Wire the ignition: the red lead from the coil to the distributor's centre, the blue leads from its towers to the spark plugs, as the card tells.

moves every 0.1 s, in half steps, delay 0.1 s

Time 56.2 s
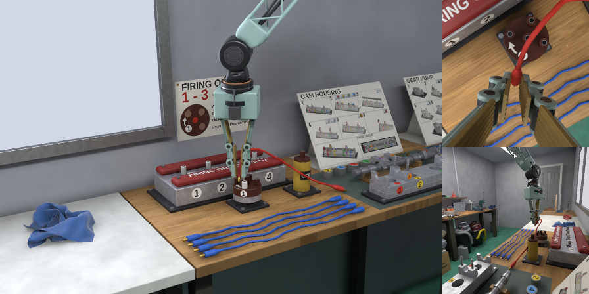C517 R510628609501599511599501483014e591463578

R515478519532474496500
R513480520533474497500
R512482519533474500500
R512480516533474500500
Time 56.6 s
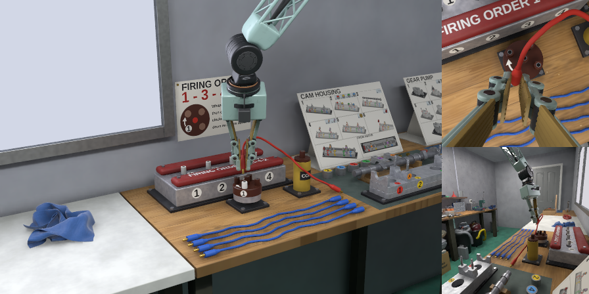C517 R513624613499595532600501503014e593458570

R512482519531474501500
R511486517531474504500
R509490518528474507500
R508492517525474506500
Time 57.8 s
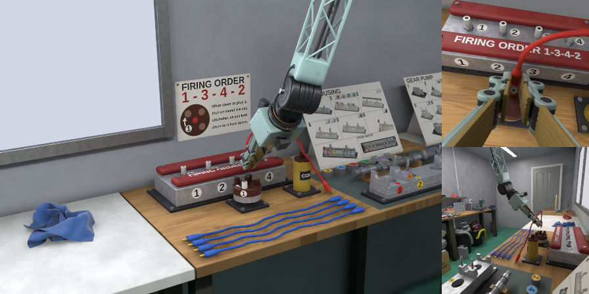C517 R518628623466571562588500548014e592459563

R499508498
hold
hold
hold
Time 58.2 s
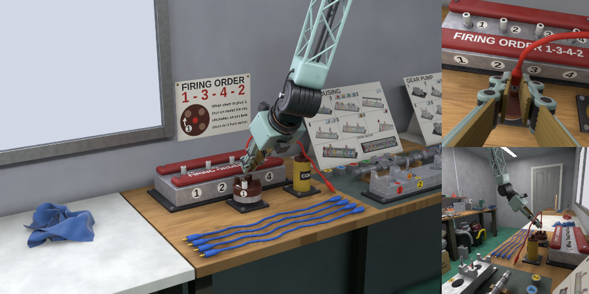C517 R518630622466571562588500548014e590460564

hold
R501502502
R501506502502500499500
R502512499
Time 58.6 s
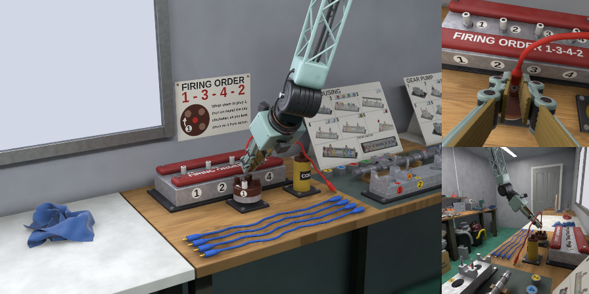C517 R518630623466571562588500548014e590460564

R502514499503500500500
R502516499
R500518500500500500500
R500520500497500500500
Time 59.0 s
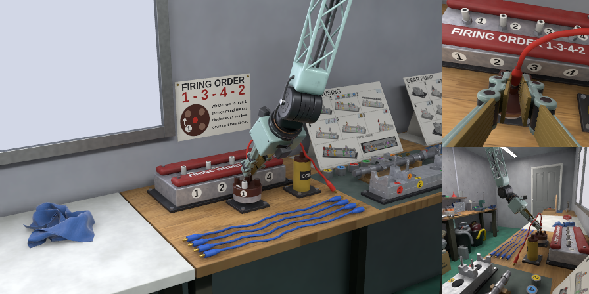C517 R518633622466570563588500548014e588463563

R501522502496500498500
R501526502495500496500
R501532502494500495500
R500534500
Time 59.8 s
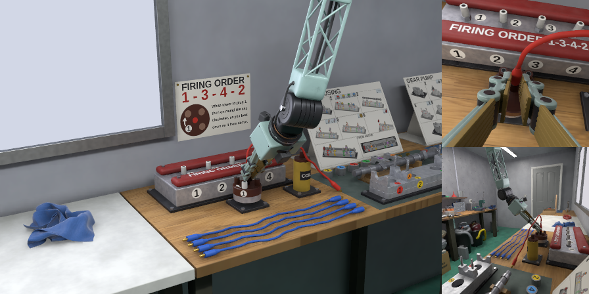C517 R518636622466570563588500548014e586466564

R501516502495500496500
R501500502499500498500
R501496502
hold
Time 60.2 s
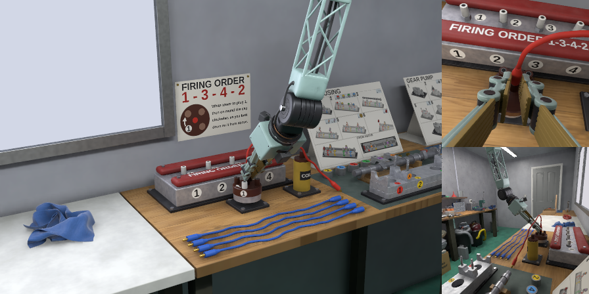C517 R518636622466570563588500548014e586466564

hold
hold
R500496500502500499510
hold
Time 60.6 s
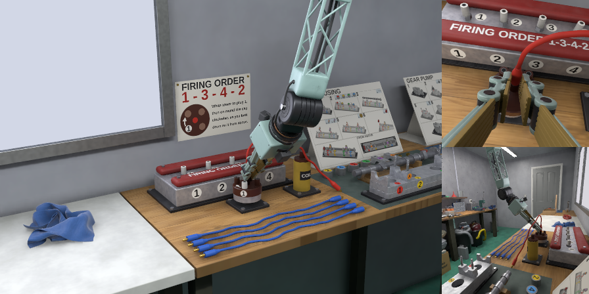C517 R518636622466571562587500549014e587465564

hold
R502502499
hold
hold
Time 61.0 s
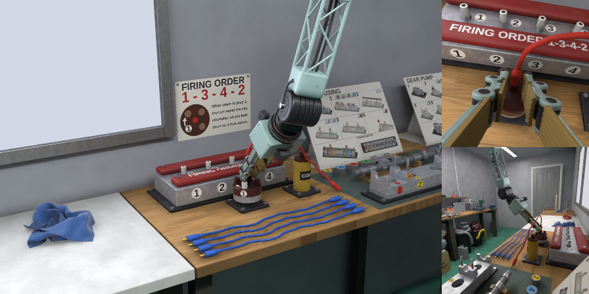C517 R518636622466571562588499548024e587465564

R509484486
R518466471497500500500
R530448457492500496500
R538446454486500491500
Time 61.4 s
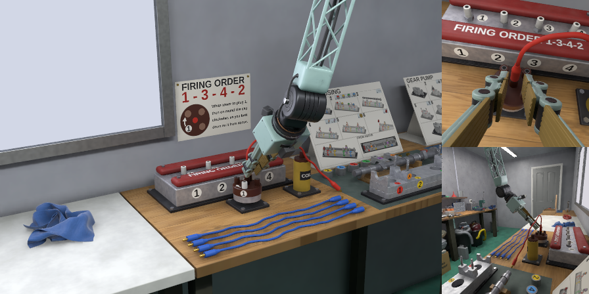C517 R521631618466571561587500549024e589461562

R544452459476498485500
R544462469471496482500
R539474483469494483500
R534482489474494485500
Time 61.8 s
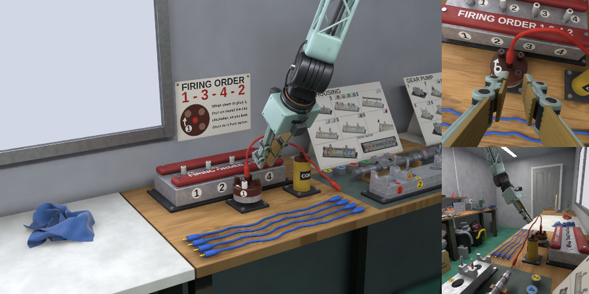C517 R530621611472583549586499551024e603447561

R534488495478492487500
R530494500480490487500
R530496503482488489500
R530500507484486489500
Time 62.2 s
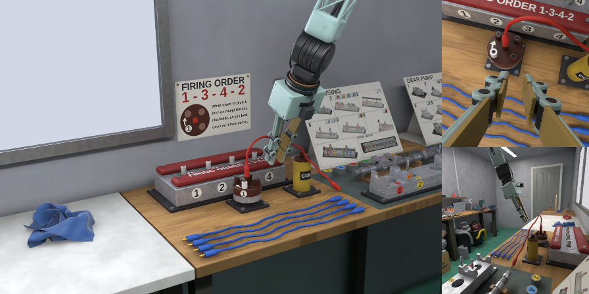C517 R537619609477591534582500557024e613440567

R530502510486486491500
R530502510488486491500
R530504513490484493500
R531506514491482492500
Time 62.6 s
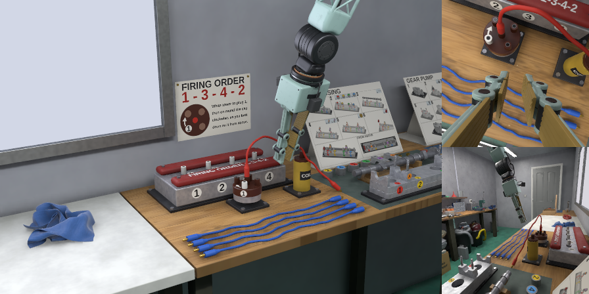C517 R543619611480595524576500565024e617437573

R532508519491482492500
R532508519491480492500
R533510520493478490500
R535510523493476490500
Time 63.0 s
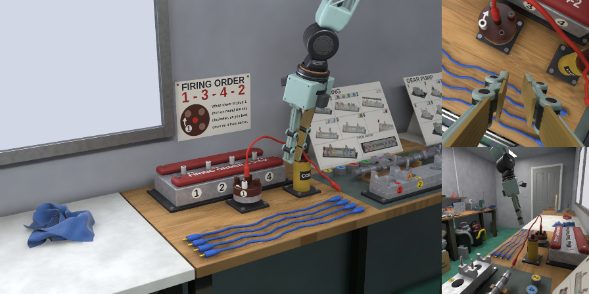C517 R550620615482597515566500575024e621436580

R537512525493476490500
R539512528493474490500
R543514530493470488500
R549514535495466486500
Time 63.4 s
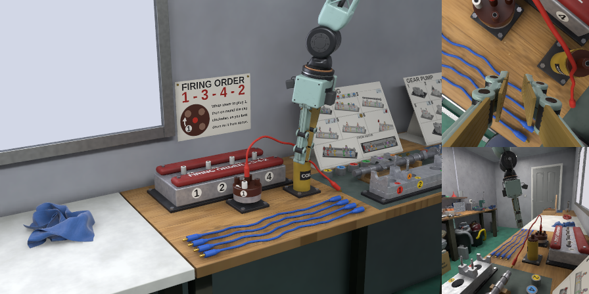C517 R558623621487599507550501586024e623437588

R549514538495466486500
R548516537496466485500
R541516531496470485500
R534514525498476487500
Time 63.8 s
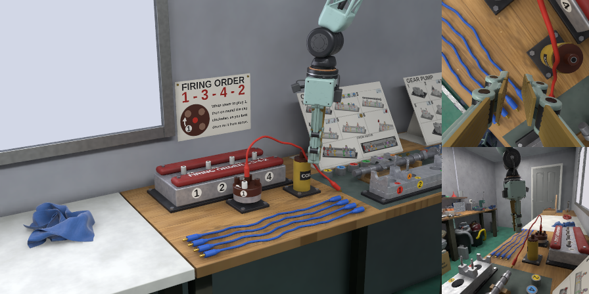C517 R569626629495600501527501596024e624439596

R524508515500484490500
R514504509501490494500
R506502505
R502502503502498499500
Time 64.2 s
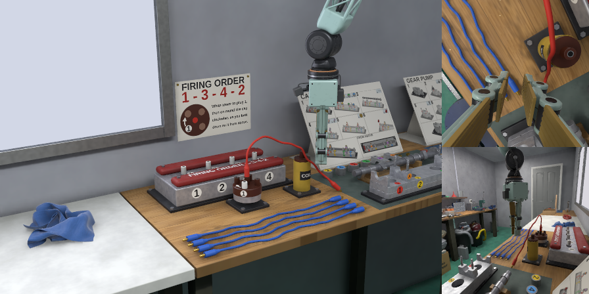C517 R573627632500600499516501599024e624441600

hold
R500500500
hold
hold
R521504511500494497500
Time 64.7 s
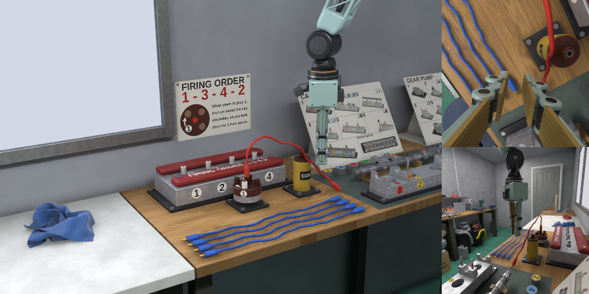C517 R573628632501600500516500599024e624441600

R544508525500488497500
R563512537499482498500
R575516543500480497500
R580528552499476496500
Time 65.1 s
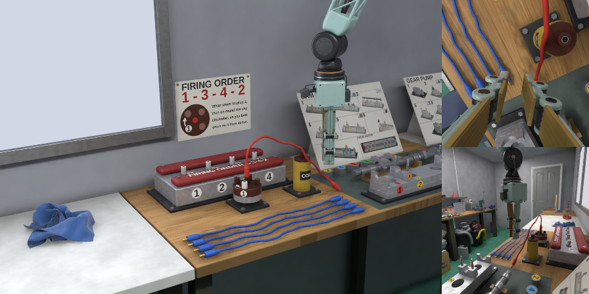C517 R581629637502600500508500600024e627441605

R578540554501474494500
R557552545502480496500
R529554528502486496500
R506542515502492496500
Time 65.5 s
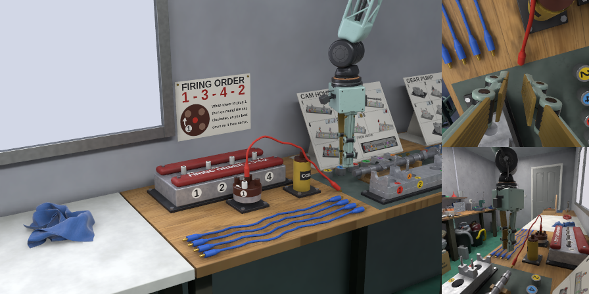C517 R597637647503600499491501600024e630445616

R496528505
R494514499
R496508498
hold
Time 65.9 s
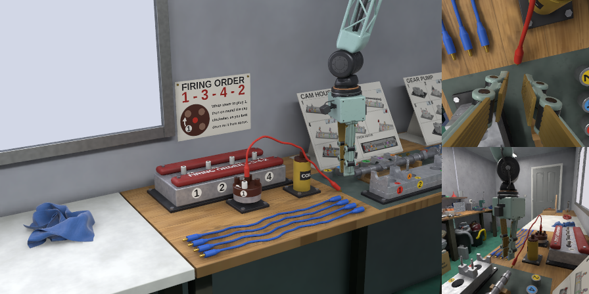C517 R597644649505600500487501599024e626450620

hold
hold
hold
R490516500
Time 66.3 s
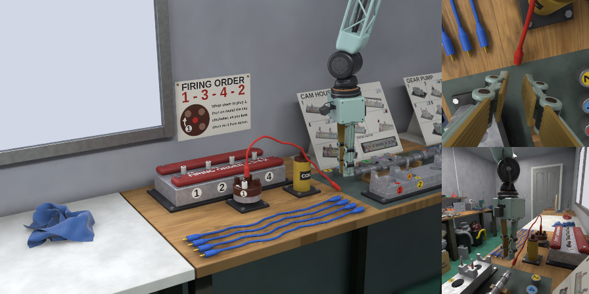C517 R597644649505600500487500599024e626450620

R480534500501498502500
R473546498
R476542495
R482530496
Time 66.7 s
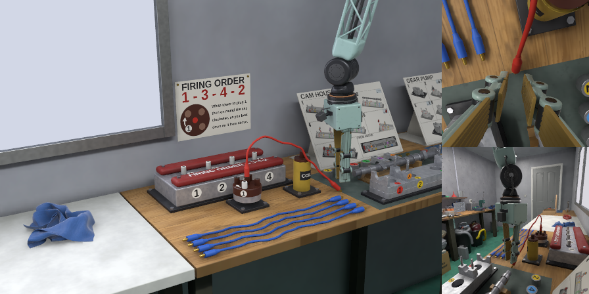C517 R594650649505600501486500599024e621455622

R489520498
hold
hold
hold
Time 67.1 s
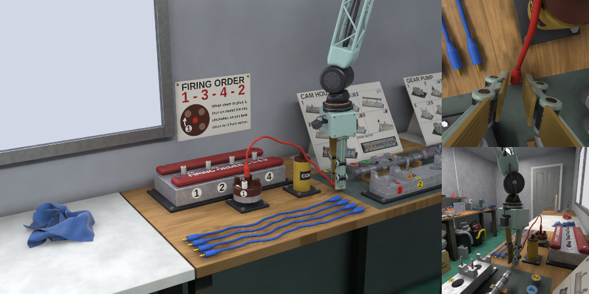C517 R591655648505600501486500599024e617460623

R500500500500500500476
hold
hold
hold
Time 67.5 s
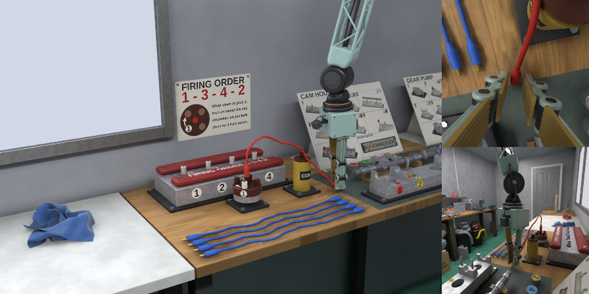C517 R591655648505600501486500599020e617459623

hold
hold
hold
hold
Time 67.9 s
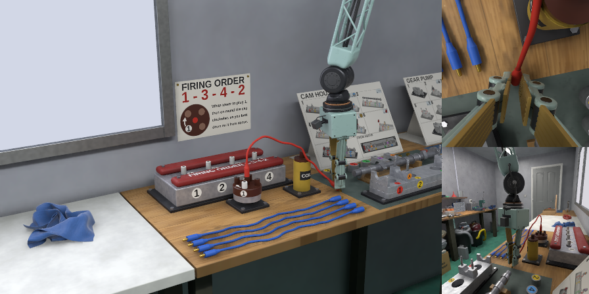C517 R591655648505600501486500599014e617459623

R500478500501500502500
R496456501501500504500
R488432501498500511500
R479426506496500518500
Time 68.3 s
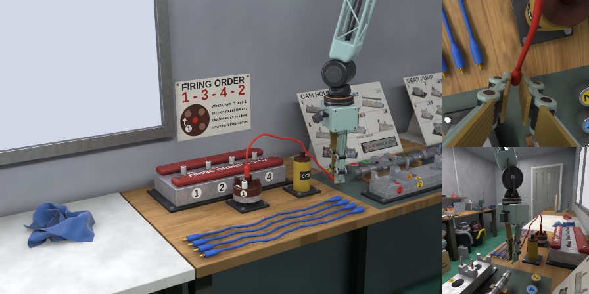C517 R590649648502600502486499599014e620456621

R475424507494498522500
R472430509495498524500
R472438509495500524500
R472442506495500524500
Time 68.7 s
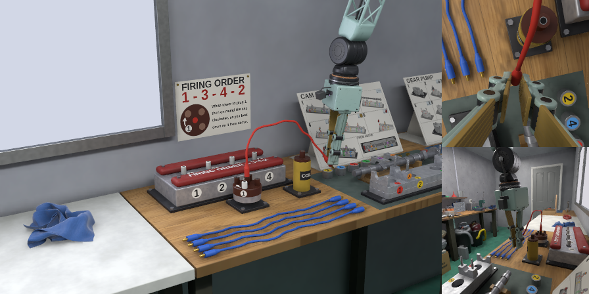C517 R585633650487599500486499599014e632444617

R472442506494498525500
R470444507494498525500
R470444507495498526500
R469444509495498529500
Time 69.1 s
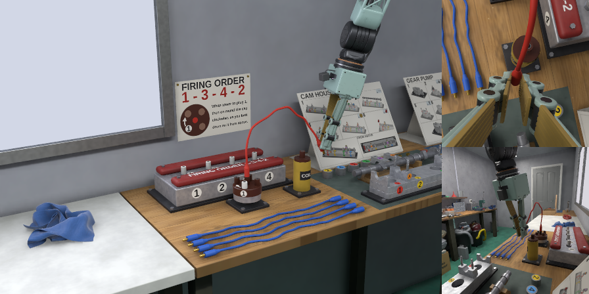C517 R579621651471596496485499599014e642437615

R468446507493500530500
R466452505494500532500
R466468501493498533500
R468486501492500536500
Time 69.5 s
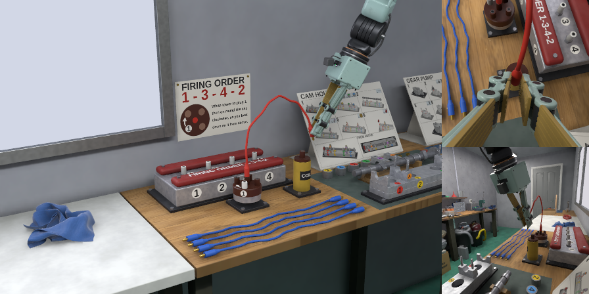C517 R572610652452587493485499599014e650433615

R471510505493500533500
R480532503497500525500
R488544501498500517500
R496538501
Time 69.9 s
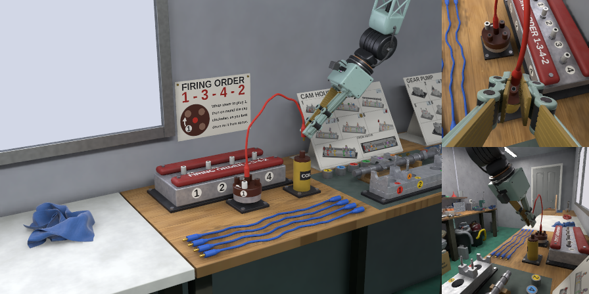C517 R567614653436576490485500599014e649439624

R502522499
R502512499
R500506500
hold
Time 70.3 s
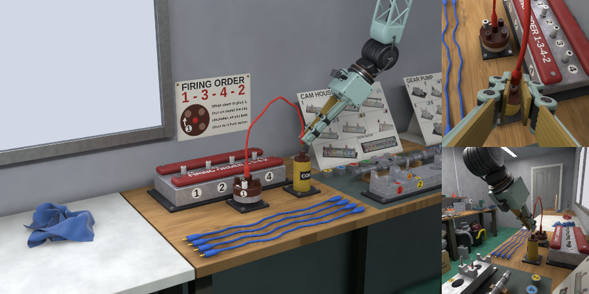C517 R566618653434575490485500599014e647444630

hold
hold
R499508498
R499516498498500501500
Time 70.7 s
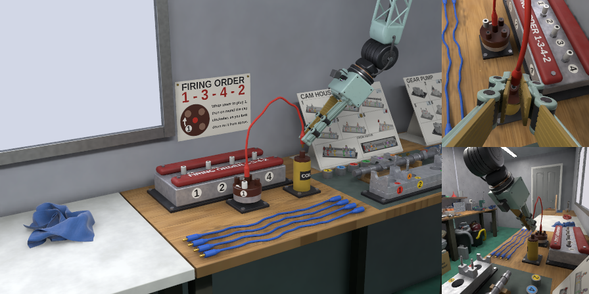C517 R566618653434575490485500599014e647444630

R499518498
R500516500
R500518500
R500522500502500499500
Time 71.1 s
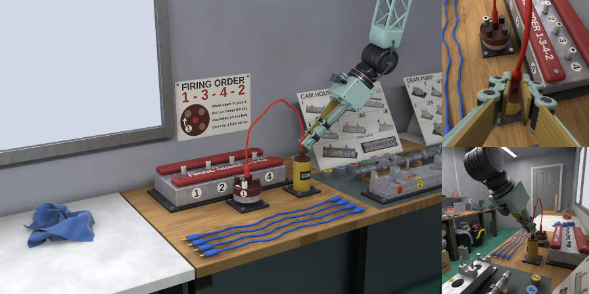C517 R566622653434574490485500599014e645447632

R499524498500500497500
R499524498501500494500
R499530498501500492500
R500534500
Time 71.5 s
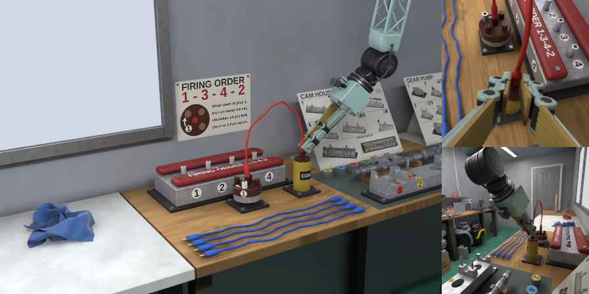C517 R566625653434574490485500599014e643449634

R500536500
R499536498500500490500
hold
R499532498
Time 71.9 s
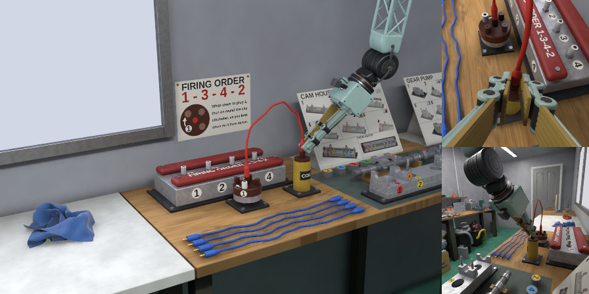C517 R566625653433574490485500599014e643450635

R499516498501500494500
R499500498499500498500
R500496500
R500496500500500500500
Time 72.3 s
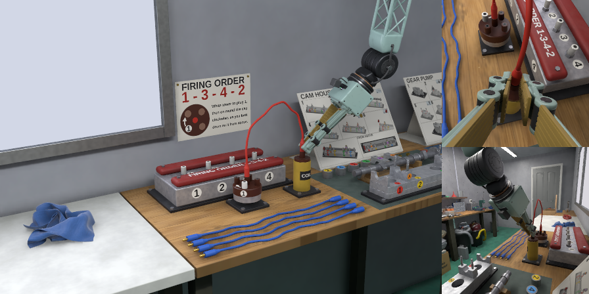C517 R566625653434574489485500599014e643449634

hold
hold
R500496500497500500510
hold
